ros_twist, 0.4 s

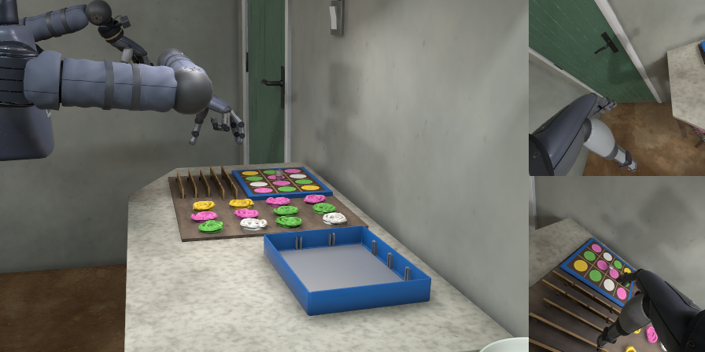R 528 81 142, 0 0 -100, 99 -13 0, 96, tips 15 -12 123, 24 105 124, 6 106 125, -10 40 67, -22 39 60. L 380 479 265, 0 0 -100, -88 -48 0, 96, tips 15 12 123, 21 -106 124, 4 -106 125, -13 -107 122, -28 -104 102. Base. Camera 148 -1454 436, 31 92 -24, 95 -32 0

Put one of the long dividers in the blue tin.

right_twist: {linear: {x: 0.000, y: 0.000, z: -0.010}, angular: {x: 0.00, y: 0.00, z: 0.00}}
right_gripper: {position: 0.090}
right_thumb: {thumb_x: 0.000, thumb_y: 0.021, thumb_z: 0.002}
right_index: {index_x: 0.000, index_y: -0.029, index_z: 0.003}
right_middle: {middle_x: 0.000, middle_y: -0.021, middle_z: 0.000}
right_ring: {ring_x: 0.000, ring_y: 0.000, ring_z: 0.000}
right_little: {little_x: 0.000, little_y: 0.000, little_z: 0.000}
left_twist: {linear: {x: 0.000, y: 0.000, z: 0.000}, angular: {x: 0.00, y: 0.00, z: 0.00}}
left_gripper: {position: 0.096}
left_thumb: {thumb_x: 0.000, thumb_y: 0.000, thumb_z: 0.000}
left_index: {index_x: 0.000, index_y: 0.000, index_z: 0.000}
left_middle: {middle_x: 0.000, middle_y: 0.000, middle_z: 0.000}
left_ring: {ring_x: 0.000, ring_y: 0.000, ring_z: 0.000}
left_little: {little_x: 0.000, little_y: 0.000, little_z: 0.000}
cmd_vel: {linear: {x: 0.000, y: 0.000}, angular: {z: 0.000}}
